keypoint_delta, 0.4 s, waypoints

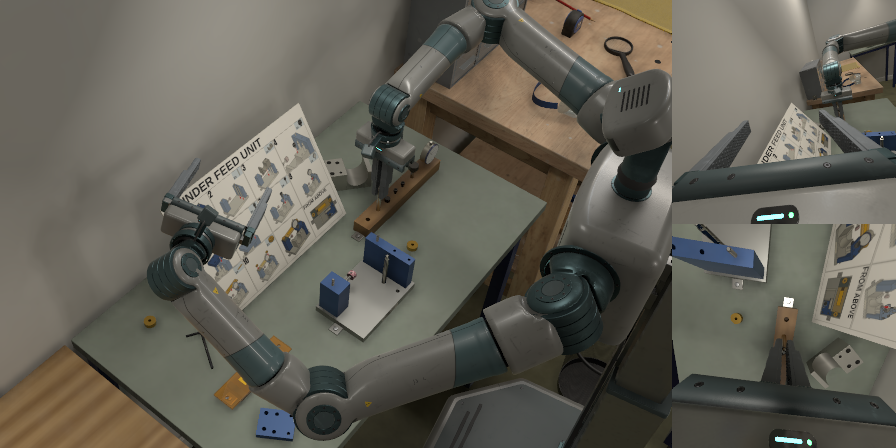R 158 1389 1305, 0 100 0, -78 0 62, 8. L -147 1094 1041, 25 17 95, 93 23 -28, 128. Camera 1487, 3 76 65, 100 -4 0

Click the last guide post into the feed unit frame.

R506418468493500506506500496 L501499500499501500499501500
